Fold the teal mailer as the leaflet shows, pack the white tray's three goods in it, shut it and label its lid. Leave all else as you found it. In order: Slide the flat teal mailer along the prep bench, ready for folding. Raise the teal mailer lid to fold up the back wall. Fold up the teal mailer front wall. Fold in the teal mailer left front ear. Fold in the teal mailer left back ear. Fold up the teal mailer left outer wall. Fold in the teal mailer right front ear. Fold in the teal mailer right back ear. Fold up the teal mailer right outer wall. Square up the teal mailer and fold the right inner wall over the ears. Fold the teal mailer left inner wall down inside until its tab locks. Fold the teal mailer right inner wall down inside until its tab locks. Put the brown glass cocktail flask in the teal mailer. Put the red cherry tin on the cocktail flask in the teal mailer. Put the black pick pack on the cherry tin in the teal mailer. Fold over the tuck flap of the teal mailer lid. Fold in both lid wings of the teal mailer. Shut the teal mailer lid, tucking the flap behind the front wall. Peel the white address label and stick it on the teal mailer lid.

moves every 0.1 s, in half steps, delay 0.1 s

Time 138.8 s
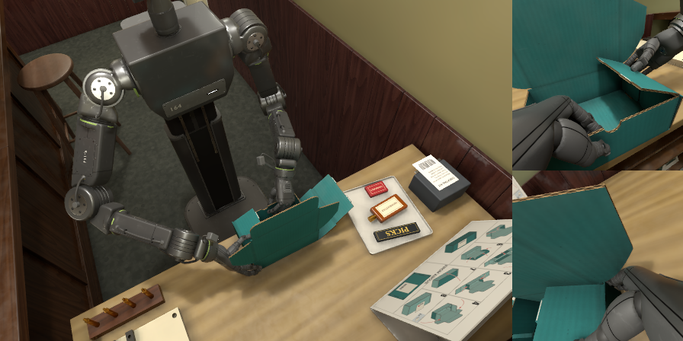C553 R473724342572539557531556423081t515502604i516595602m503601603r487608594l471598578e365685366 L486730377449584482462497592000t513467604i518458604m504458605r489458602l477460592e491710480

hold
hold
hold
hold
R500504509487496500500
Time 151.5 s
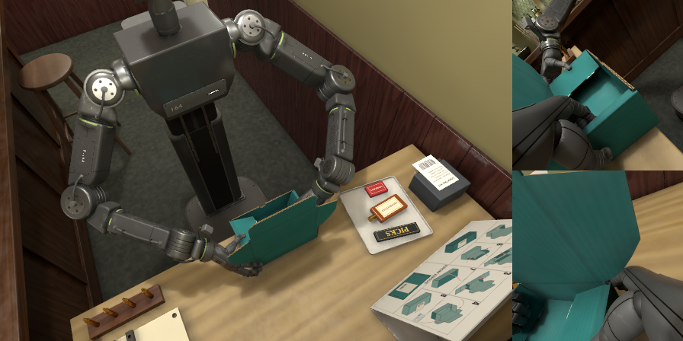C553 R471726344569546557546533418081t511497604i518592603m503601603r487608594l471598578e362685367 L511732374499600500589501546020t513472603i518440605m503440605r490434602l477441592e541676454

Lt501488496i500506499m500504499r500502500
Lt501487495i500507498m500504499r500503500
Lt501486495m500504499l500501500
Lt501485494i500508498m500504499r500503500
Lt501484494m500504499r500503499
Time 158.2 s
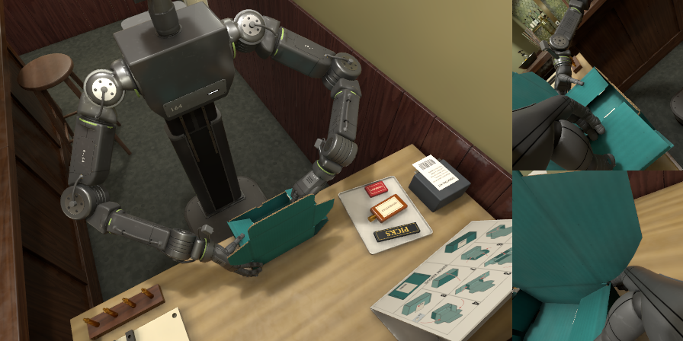C553 R471726343569546557546533418081t505494604i518592603m503601603r487608594l471598578e362685367 L512717379499600500588501547026t512480604i518441605m504441605r490441602l477439592e545670460

L496524503
L497524501
L497524501
L497522501i499500500
L499528502
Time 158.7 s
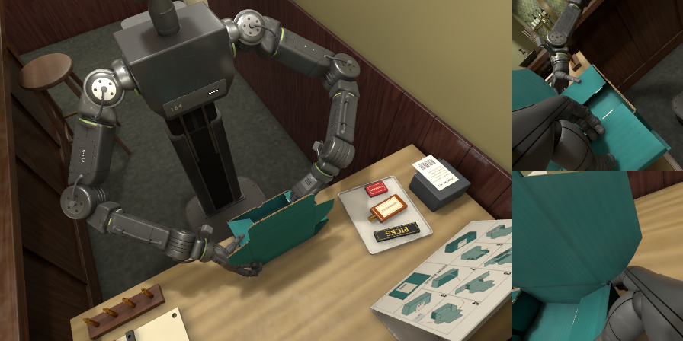C553 R471726343569546557546533418081t505495604i518592603m503601603r487608594l471598578e362685367 L511720379499600499588501548025t512480604i518443605m504442605r490441602l477439592e545671461

L499534502
Li500497501m499498501
Li500496502
L505532503i500495503m499496502
Li500493504m499495503
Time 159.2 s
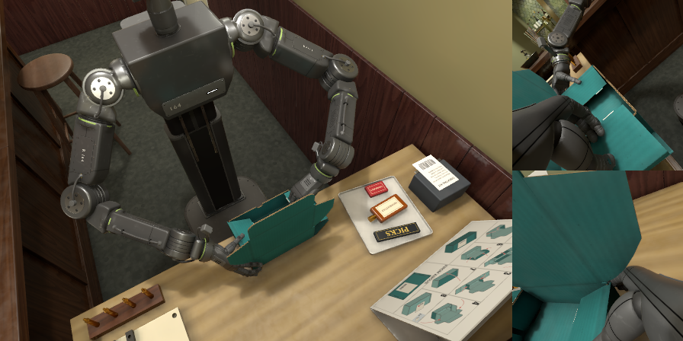C553 R471726344569545557546533418081t505496604i518593603m503601603r487608594l471598578e362685367 L510721379497600499588503548023t512480604i517445603m503445603r490441602l477439592e544672461

Lm499494503
Li500492504m500493503
Rt480504495 Li500491503
L505528503t500502500i500488503m500490503r500498500l500497500
Rt479504495 L504506502t500508500i500480502m500483502r500492500l500492500
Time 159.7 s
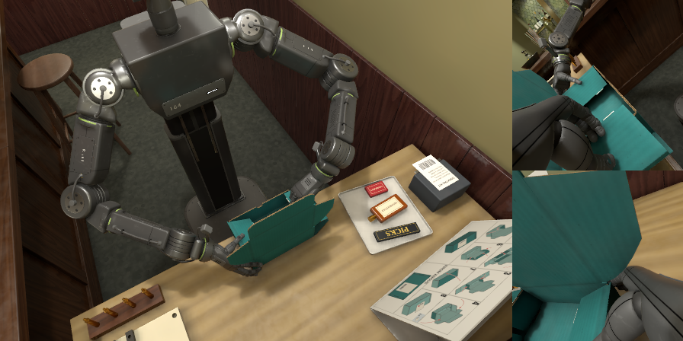C553 R471726344569545557546533418081t505496604i518593603m503601603r487608594l471598578e362685367 L510720379497600499588503548023t512480604i518445605m503444605r490441602l477439592e544672461

L504480505502500496500t500513500i500472500m500477501r500487500l500487500
L510462507498500504500t500517500i500465497m500470499r500486500l500487499e514478517
L517450514492498511500i500467495m500473497r500488500
L530456525485496524500t500507500i500493498m500492498l500496499
Rt480507496 L541476534482496533500i500509502m500507501l500497499
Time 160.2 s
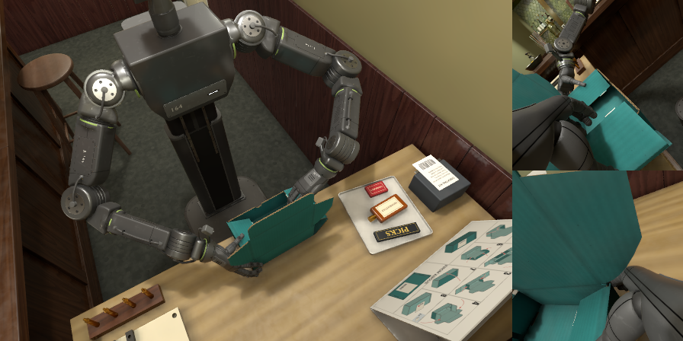C553 R471726343569546557546534418081t504493603i518591604m503601603r487608594l471598578e362685367 L513715380494600497587507549075t512497605i518408603m503412604r490424603l477424591e546670463

Rt479506495 L545494534479496539500i500514503m500511502
Ri501500500 L546504529476496540500i500510502m500508501
Rt479505494 L537510524476496540500m500504500
L529516518475496541500i500502500
L518522512475498541500
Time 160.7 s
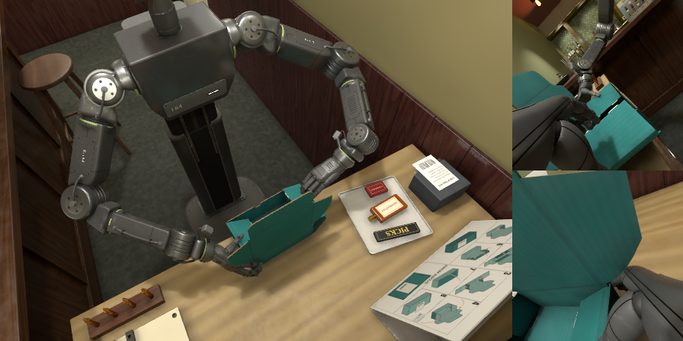C553 R471726343568546557546534418081t502493602i519590604m503601603r487608594l471598578e362685367 L520714386469594483581535548063t512498605i517423606m503422605r490422602l477423591e546670474

L512526507475498541500
L507528504475498541500
Rt481507495 L505528503476498540500
Rt480506495 L502522501482500529500
hold
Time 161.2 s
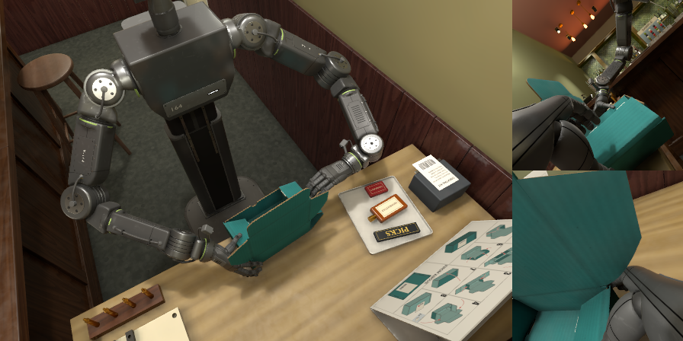C553 R471726343568546557546534418081t499490601i519590604m503601603r487608594l471598578e362685367 L522718387445577468566563540063t512498605i517423605m503423605r490422602l477423591e541679475

hold
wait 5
L496498498
hold
hold
L471498491499496502500e500500504
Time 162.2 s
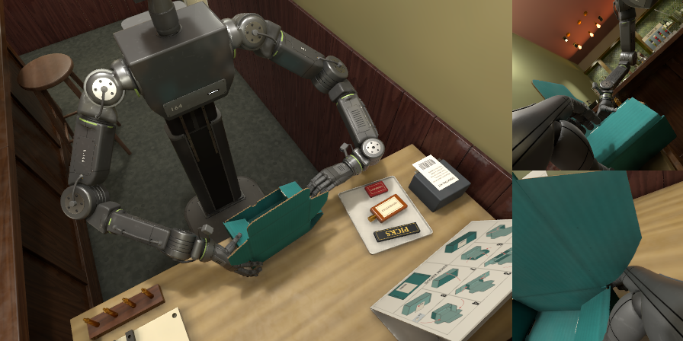C553 R471725343568546557546534418081t498489601i519590604m503601603r487608594l471598578e362685367 L522720386442574466563568538063t512498605i517423605m503423605r490422602l477423591e539681473

L446498482499494502500
L424498477498492504500
L418498474498490504500
L426504473
L436508472500494500500
